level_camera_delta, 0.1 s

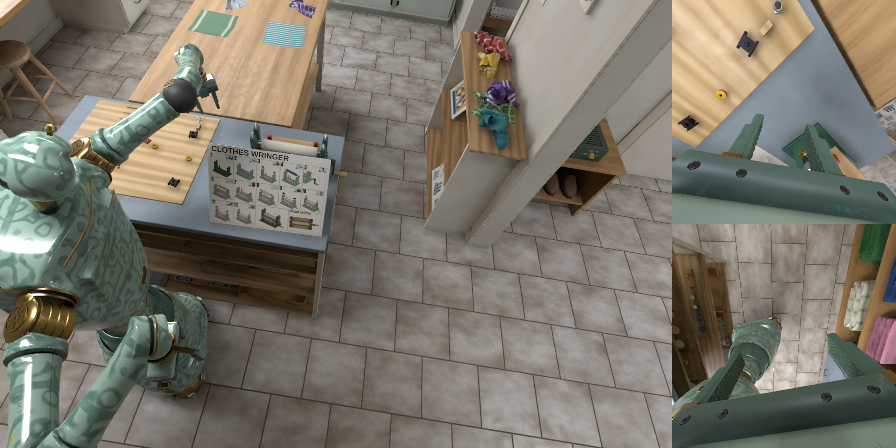R -291 947 203, 0 100 0, 11 0 -99, 110. L -403 1019 1161, 13 99 -2, 89 -11 45, 54. Base. Camera 1219, 7 84 54, 100 -9 0

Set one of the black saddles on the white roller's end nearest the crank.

R500500500 L445531518503517509500 B500500500
